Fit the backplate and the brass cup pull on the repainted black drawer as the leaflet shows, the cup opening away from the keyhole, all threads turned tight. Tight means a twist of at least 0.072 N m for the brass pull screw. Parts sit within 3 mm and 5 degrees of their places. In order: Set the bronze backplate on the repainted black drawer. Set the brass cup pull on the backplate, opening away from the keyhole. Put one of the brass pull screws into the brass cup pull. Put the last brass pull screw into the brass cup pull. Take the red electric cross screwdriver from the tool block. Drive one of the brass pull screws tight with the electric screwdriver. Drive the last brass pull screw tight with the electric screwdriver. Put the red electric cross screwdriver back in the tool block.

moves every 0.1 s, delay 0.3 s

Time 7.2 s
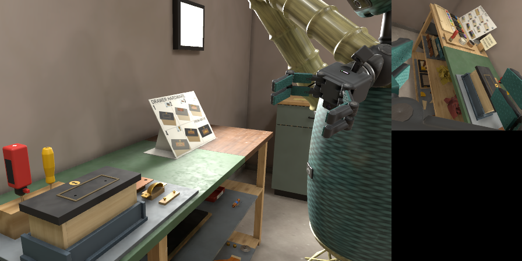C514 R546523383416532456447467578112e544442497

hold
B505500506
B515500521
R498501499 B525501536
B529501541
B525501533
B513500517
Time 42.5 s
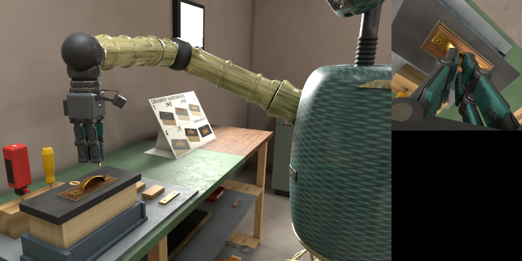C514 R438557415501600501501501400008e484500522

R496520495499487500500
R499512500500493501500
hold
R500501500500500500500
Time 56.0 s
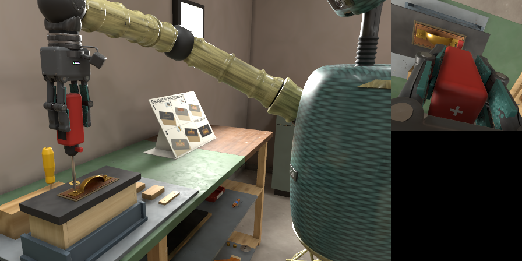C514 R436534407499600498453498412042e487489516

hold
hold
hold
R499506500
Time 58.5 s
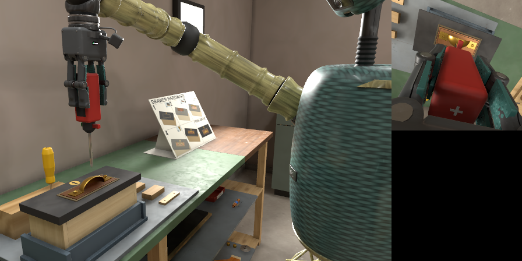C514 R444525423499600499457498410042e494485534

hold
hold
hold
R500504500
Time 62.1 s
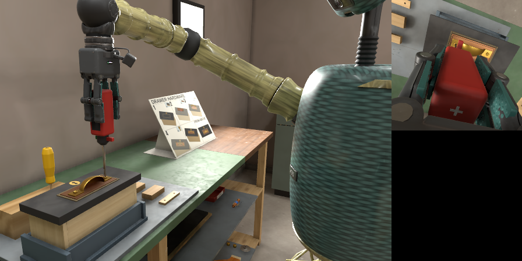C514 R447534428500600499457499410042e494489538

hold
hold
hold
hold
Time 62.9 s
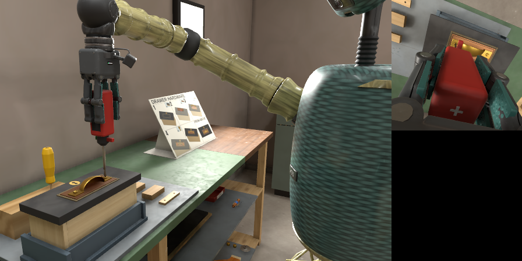C514 R447534428499600499459499409042e493489538

R499500500500498499500
R499497500
R500494500501499500500
R501489500
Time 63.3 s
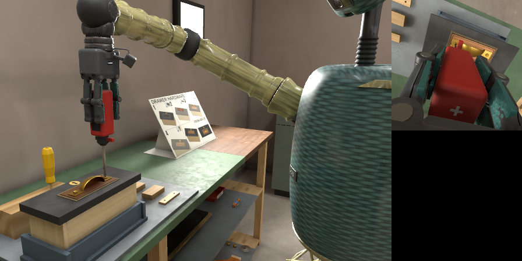C514 R447534428500600499460499408042e493489538

R500483500
R493481500
R483481501500501500500
R468488502500503500500
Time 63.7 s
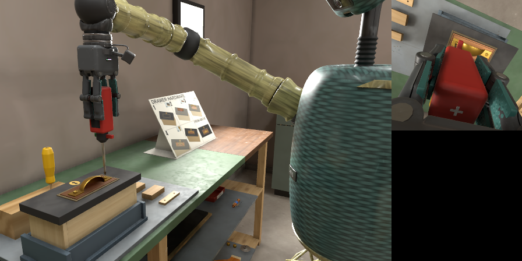C514 R446530428500600500461500408042e494488537

R456496503500504500500
R449501504500505501500
R447505504500505501500
R449511504500504501500
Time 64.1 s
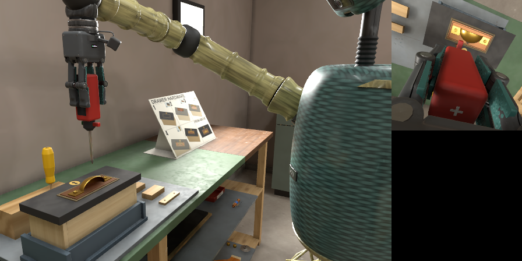C514 R433525429501600499458500409042e492487531

R452520504
R455529504
R459533503
R464535502
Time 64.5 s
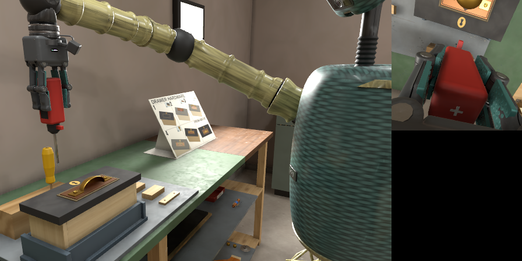C514 R411531430501600499453500412042e486493521

R469533502
R476525502
R483517502
R492508500
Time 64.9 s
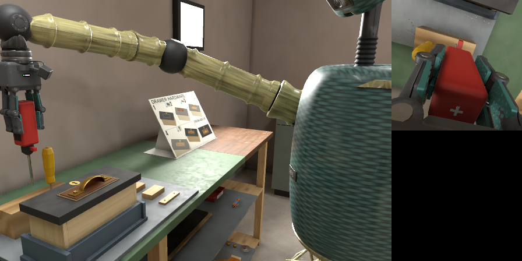C514 R394545431501600499453500412042e481502513

hold
hold
hold
R500503500
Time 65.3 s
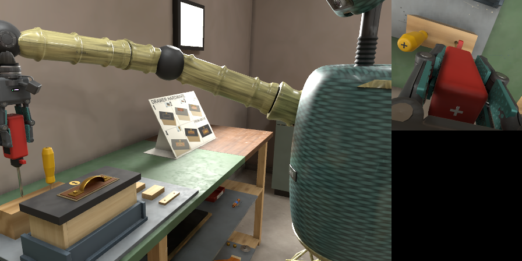C514 R390551432500600499453500412042e479505511

R500508500
R501511500
R501511500
R500513500
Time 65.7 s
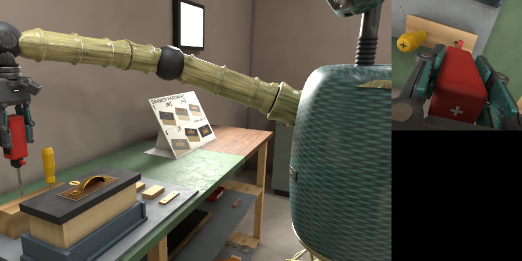C514 R390552432500600499453499412042e479506511

R500516500
R500521499
R501524499
R501523500
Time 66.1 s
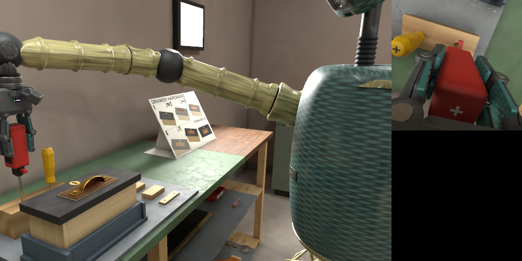C514 R390559432500600499453500412042e479509513

R501519500
R500510500
R500502500
hold
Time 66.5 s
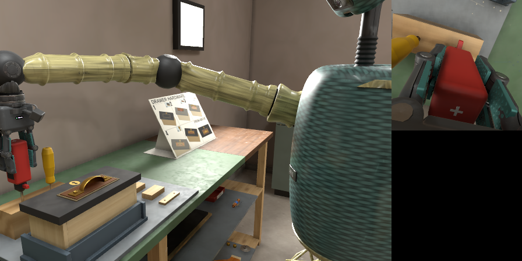C514 R390569432500600499453499412042e477514514

hold
R500500500500500500524
hold
hold
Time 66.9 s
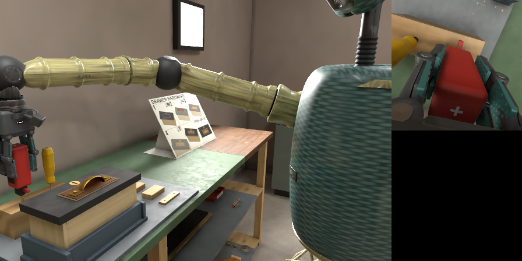C514 R390570432500600499453499412042e477514514

hold
hold
hold
R501493500
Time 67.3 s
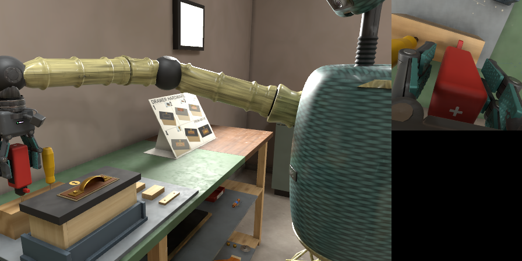C514 R390570432500600499453499412066e477514514

R501482500
R500469500
R501460499
R503457499500500501540
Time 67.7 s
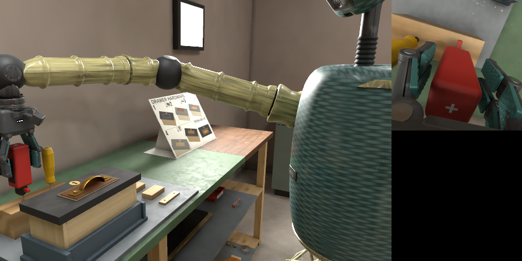C514 R390567432500600499453499412066e478512514

R506457501499500504540
R510464503498500508540
R515474505497500513522
R519480506495500516500
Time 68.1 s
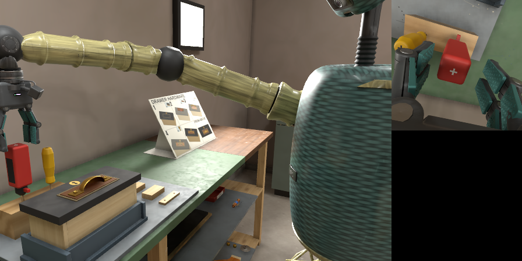C514 R391549432497600499453498412090e480504514

R521482506495500516500
R520482505495500515500
R518484504496500514500
R515487504497500512500e514495527
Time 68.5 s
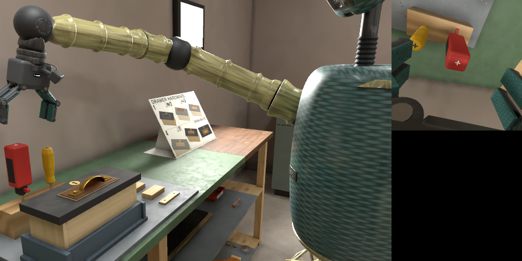C514 R399539435475597493455482413112e488496531

R511490503497500509500
R506494501498500505500
hold
hold
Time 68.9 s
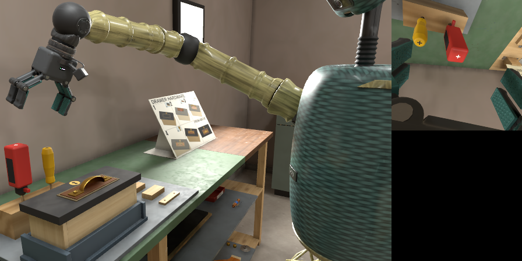C514 R405533436458590488459469414112e494493543

R500500500
hold
hold
hold
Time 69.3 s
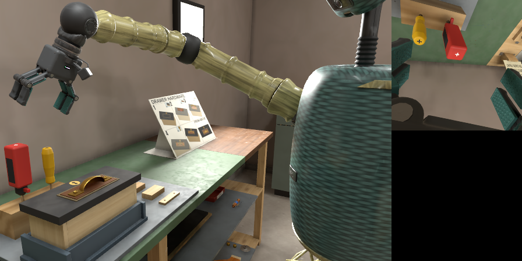C514 R406532436456589487460468414112e495493544

hold
hold
hold
hold
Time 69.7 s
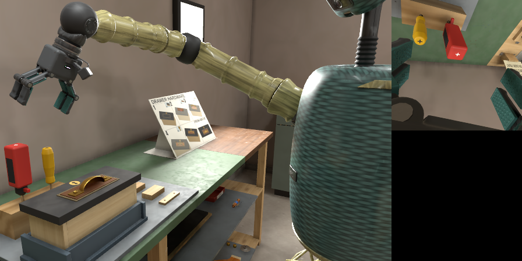C514 R406532436456589487460468414112e495493545

hold
hold
hold
hold
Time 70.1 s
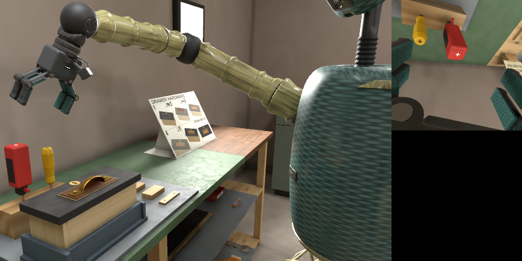C514 R406532436456589487460468414112e495493545

done
